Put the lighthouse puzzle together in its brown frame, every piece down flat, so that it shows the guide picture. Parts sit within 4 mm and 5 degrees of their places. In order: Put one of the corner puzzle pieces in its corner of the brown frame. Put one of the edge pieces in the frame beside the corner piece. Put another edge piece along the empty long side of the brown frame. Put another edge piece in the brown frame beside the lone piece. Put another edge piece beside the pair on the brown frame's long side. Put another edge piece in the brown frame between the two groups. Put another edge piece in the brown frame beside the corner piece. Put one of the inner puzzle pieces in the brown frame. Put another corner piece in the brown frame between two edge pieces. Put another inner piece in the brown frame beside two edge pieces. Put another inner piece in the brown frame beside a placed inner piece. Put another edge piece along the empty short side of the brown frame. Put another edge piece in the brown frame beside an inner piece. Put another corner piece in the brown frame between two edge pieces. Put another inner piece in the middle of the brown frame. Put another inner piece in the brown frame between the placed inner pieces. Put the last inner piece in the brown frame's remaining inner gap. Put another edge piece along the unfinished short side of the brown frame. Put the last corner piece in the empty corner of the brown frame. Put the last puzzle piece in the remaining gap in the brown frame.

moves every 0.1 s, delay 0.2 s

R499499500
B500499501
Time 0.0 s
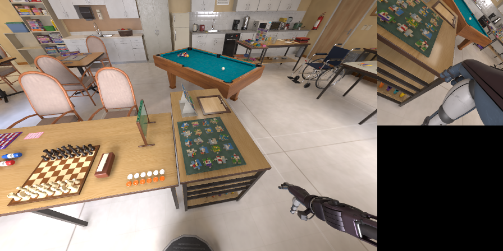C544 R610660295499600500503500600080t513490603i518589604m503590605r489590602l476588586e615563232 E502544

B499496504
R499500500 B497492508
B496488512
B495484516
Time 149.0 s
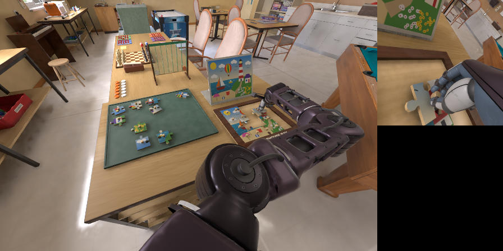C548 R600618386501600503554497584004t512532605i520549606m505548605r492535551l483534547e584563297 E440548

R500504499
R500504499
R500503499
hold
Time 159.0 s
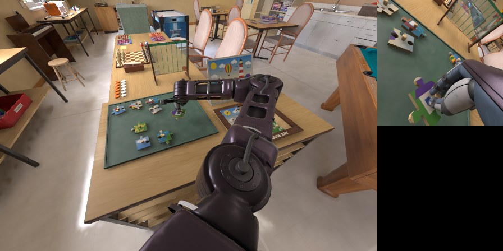C548 R489609374500600500485500599004t514530604i521544606m506548605r492535551l482534546e555555332 E440548

R568499501500515499500e535486466
R567499501500515499500
R567499501500515499500e526489465
R568500501500515499500t499505499i499498499e522491467
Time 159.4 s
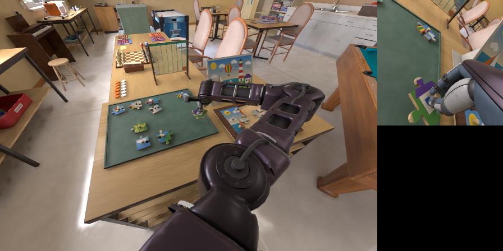C548 R517609374500600499506501600004t514530604i521544606m506548605r492535551l482534546e572555318 E440548

R567499502500515499500e519494468
R567500502500515499500e515498472
R567499502500516499500
R568499501500516499500
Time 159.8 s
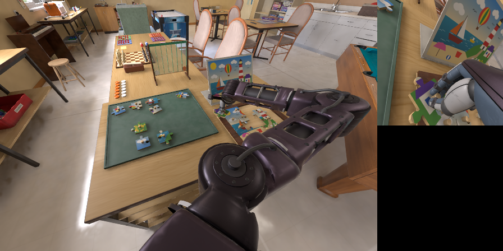C548 R545609375500600499527501596004t513529605i520544606m506548605r492535551l482534546e582551304 E440548

R566500501500515500500
R567500501500515499500
R567500501500515499500e503504492
R566500501500515499500
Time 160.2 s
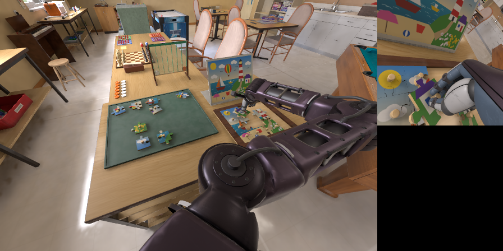C548 R574610376500600499548501588004t513529605i520544606m506548605r492535551l482534546e586550294 E440548

R567501501501515499500
R562501501501514499500
R557502501500513499500
R545504501500511499500
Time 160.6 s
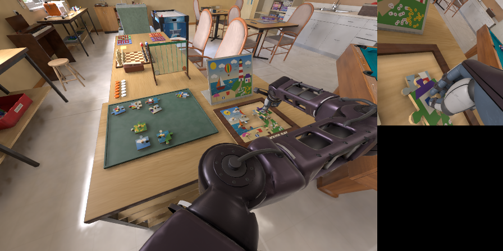C548 R602610377500600499565501576004t513529605i520544606m506548605r492535551l482534546e587551292 E440548

R529507501500507499500
R515507501501504499500
R504503501
hold
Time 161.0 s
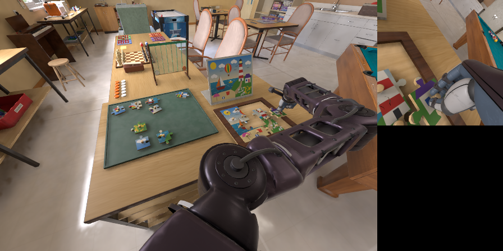C548 R619612377500600498575501566004t513529605i520544606m506548605r492535551l482534546e585554296 E440548

R498499500500500499500
hold
hold
R498501500
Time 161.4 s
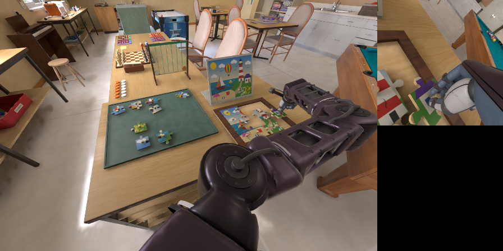C548 R620613377501600499575500566004t513529605i520544606m506548605r492535551l482534546e585555297 E440548

R498504500501500500500
R499505500502500500500
R499505499502499500500
R498505499
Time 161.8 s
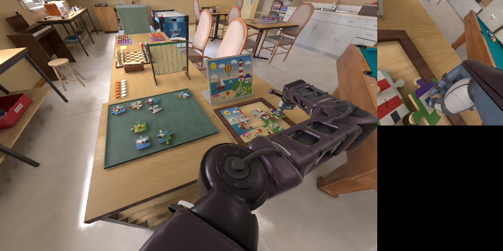C548 R620614377501600500575500566004t513529605i520544606m506548605r492535551l482534546e585555297 E440548

R498505499501500500500
R498505500501500500500
R499505500
R499504499
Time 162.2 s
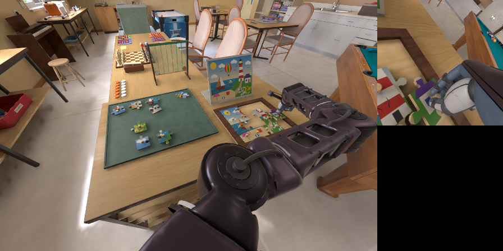C548 R620617378501600502575498566004t513529605i520544606m506548605r492535551l482534546e585557297 E440548

R498503499
R498502499
R499503500
R499505500
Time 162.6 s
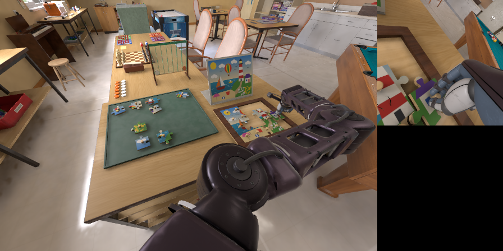C548 R620618378500600502575498566004t513529605i520544606m506548605r492535551l482534546e585558297 E440548

R499505499
hold
R499500500
hold
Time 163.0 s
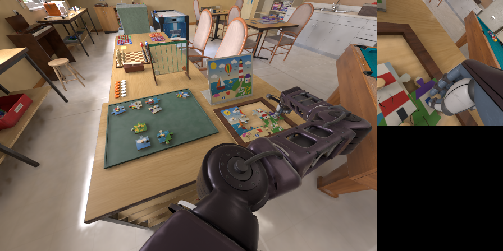C548 R620620377500600502575498566004t513529605i520544605m506548605r492535551l482534546e585559297 E440548

hold
hold
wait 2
R497499500
hold
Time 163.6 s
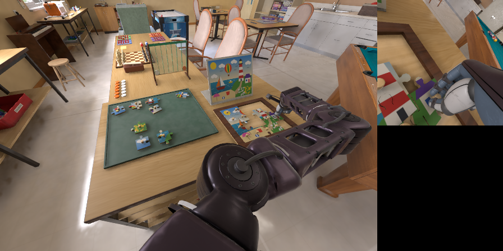C548 R620620378500600502575498566004t513529605i520544605m506548605r492535551l482534546e585559297 E440548

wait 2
Rt500504499i500499500m500498499
Rt500501500i500499500m500499500
Rt500498500i500502500m500502500
R498498499t500496500i500504500m500504500
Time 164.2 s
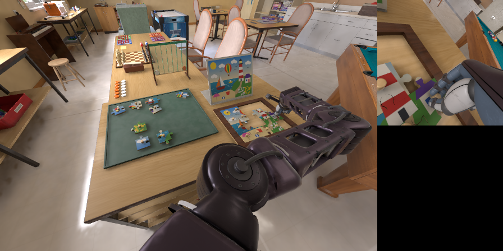C548 R620620378500600502575498566005t513529605i520544606m506548605r492535551l482534546e585559297 E440548

Rt500492500i500510500m500508500r500500501l500500501
R499496499t500489500i500516500m500512500r500500502
R499491500t500492500m500509500l500500501
R499486500i500507500r500500502l500500501
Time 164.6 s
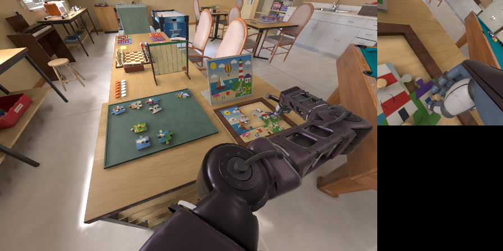C548 R620620378500600502575498566017t513523605i520551606m506555605r492535551l482534546e585559297 E440548

R498485499t499499500l500500501
R498486499r500500502l500500501
R498483499l500500501
R499480500l501500501
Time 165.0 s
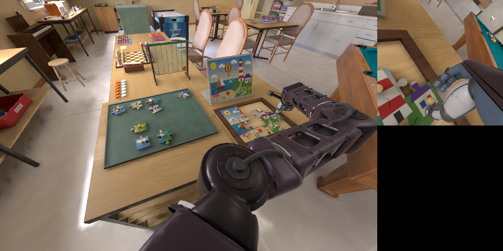C548 R620615378501600502575498566032t513517605i520561606m506562605r492535554l481534548e585557296 E440548

R499482500r500499501
R498488500l501500501
R498494499
hold
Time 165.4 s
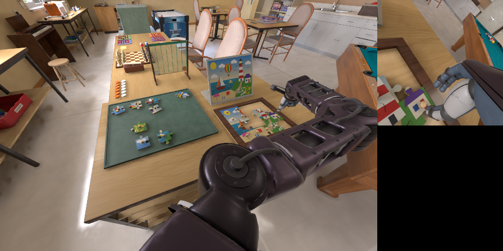C548 R620608378500600502575498566032t512517605i520561606m506562605r492534555l482534549e586553296 E440548

Rl500499501
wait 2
B503502502
B510509509
B519519519
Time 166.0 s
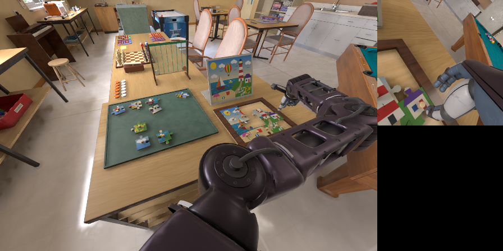C548 R620607378500600502575498566032t512517605i520561606m506562605r492534556l482533550e586553295 E440548

B528528529
B536535537
B541540542
B543543543
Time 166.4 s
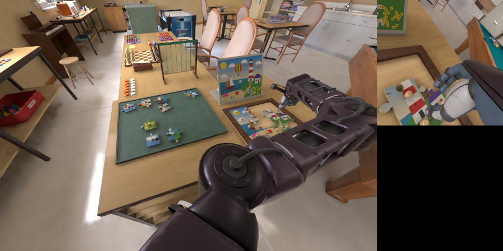C548 R619608378500600502575499566032t512517605i520561606m506562605r492534556l482533550e585552295 E440548

B542542543
B539539540
B534534535
B527526527
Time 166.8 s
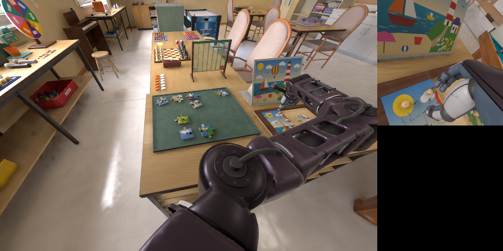C548 R620607378501600502575498566032t512517605i520561606m506562605r492534556l482533550e587552295 E440548

B518517519
B508507508
hold
hold
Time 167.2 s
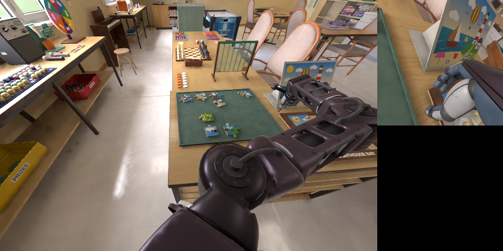C548 R620607378501600502575498566032t512517605i520561606m506562605r492534556l482533550e587553296 E440548

hold
hold
hold
hold
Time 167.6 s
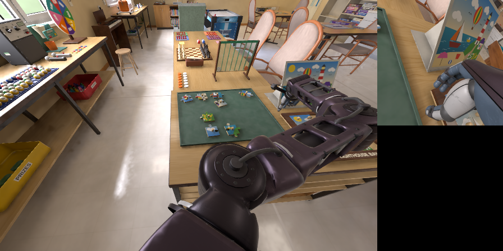C548 R620608378500600502575499566032t512517605i520561606m506562605r492534556l482533550e585553295 E440548

hold
R490500503
R479500506500499500500
R462500512500498500500
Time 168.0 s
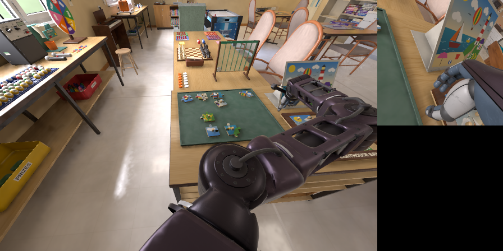C548 R620607378500600502575498566032t512517605i520561606m506562605r492534556l482533550e586553295 E440548

R448501518500498500500
R439502521500498500500
R438502522499498500500
R437502522499497500500
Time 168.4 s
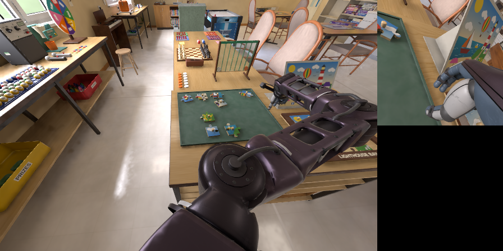C548 R606608383500600502574498568032t512517605i520561606m506562605r492534556l482533550e585551298 E440548

R437502522500497500500
R437502521500497500500
R436502521
R436502522499497500500e473507533
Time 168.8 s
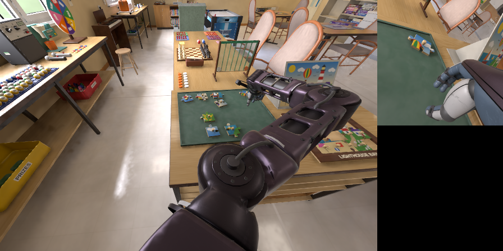C548 R581609392501600502571499570032t512517605i520561606m506562605r492534556l482533550e579550309 E440548

R437502522499497500500
R438502522500497500500
R437502521500497500500
R437502521
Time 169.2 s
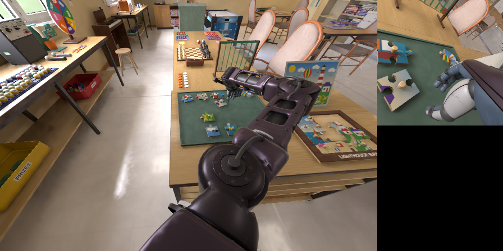C548 R555610401500600501568499573032t512517605i520561606m506562605r492534556l482533550e568552322 E440548

R437502521500498500500
R437502521500497500500
R438502521500497500500
R443502519500497500500
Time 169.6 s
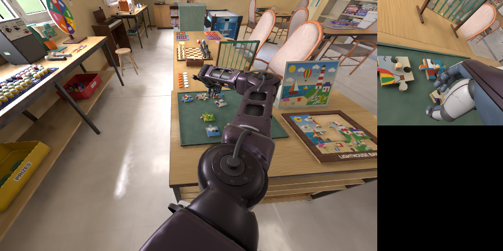C548 R529611410500600500566500575032t512517605i520561606m506562605r492534556l482533550e551554335 E440548

R450502516
R464501511501498500500
R477500507
R490499503
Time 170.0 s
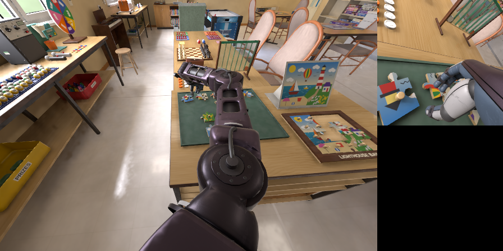C548 R506612418500600499563500578032t512517605i520561606m506562605r492534556l482533550e529557342 E440548

hold
hold
hold
hold
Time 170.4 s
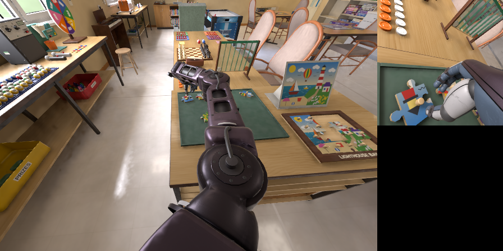C548 R500613420500600500562500578032t512517605i520561606m506562605r492534556l482533550e521558343 E440548

hold
R502499498
hold
hold
hold
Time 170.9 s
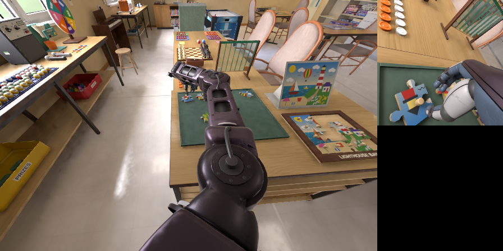C548 R500613420500600500562500578032t512517605i520561606m506562605r492534556l482533550e522558343 E440548

R497497499
R493496499e493497501
R491498499e490496501
R491500498e491499501
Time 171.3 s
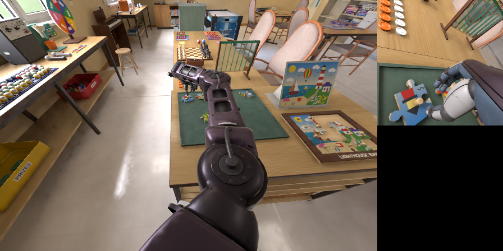C548 R500612420500600500562500578032t512517605i520561606m506562605r492534556l482533550e522558343 E440548

R495501498
hold
hold
hold
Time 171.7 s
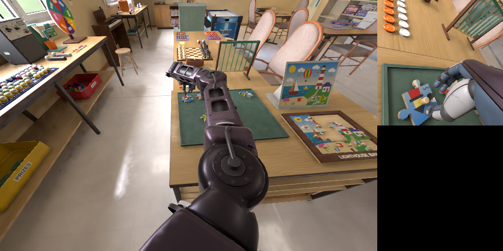C548 R497612420500600500562500578032t512517605i520561606m506562605r492534556l482533550e519557344 E440548

R500505499t500507500i500493500m499494500
R500512499
R499516499t500507500i500493500m500494500
R500516499t500506500i500493500m500494500
R500512499t500506500i500493500m500494500
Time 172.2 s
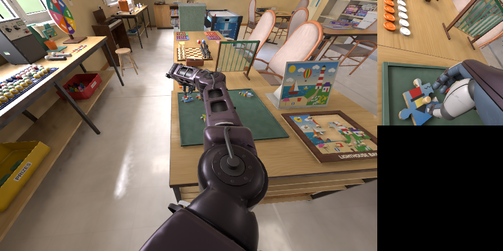C548 R497615420500600500562500578022t512522605i520556606m505557606r492534556l482533550e518558344 E440548

R500508498t500506499i500493499m500494499
R500503498500500501500t500506499i499492499m500494499
Rt500506500m500495500
R500499499t500503499i499498499m500499500
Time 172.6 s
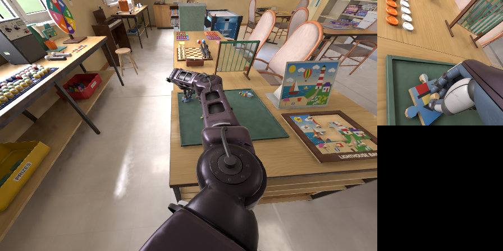C548 R497621420500600500562500578008t512529605i520548606m505550605r492534556l482533550e517561343 E440548

Rt501505498m500499499r500500498l500501498
Rl501500498
Rr500500497
Rl500500498
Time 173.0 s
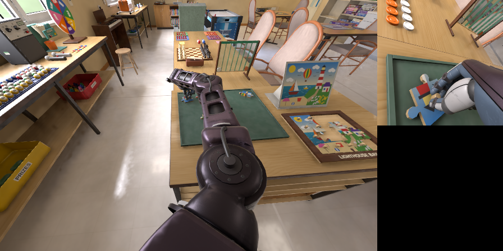C548 R497621420500600500562500578005t512529605i520546606m505549606r492534555l482533550e517561344 E440548

R500496498
R500490498
R502483497500498500500r500501499l500501499
R504478494500492500500
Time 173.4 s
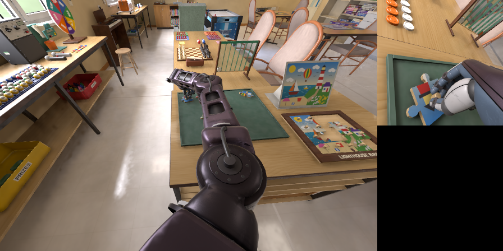C548 R497621420500600500562500578005t513530604i520547605m505549605r492534552l482533547e517561344 E440548

R508479487500483500500
R512483480500473500500
R516489474500466500500
R517493472500462500500
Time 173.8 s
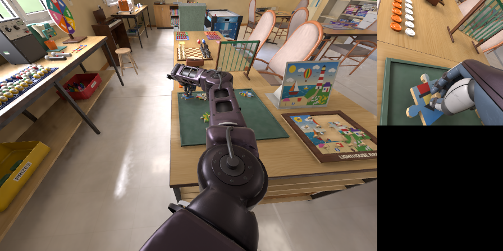C548 R498613418500600500552500585005t513530604i520547605m505549605r492534552l482534546e527557343 E440548

R517496471500461500500
R517497472499461501500e547496474
R517498472499461501500e541498475
R517499472500461500500e535499476
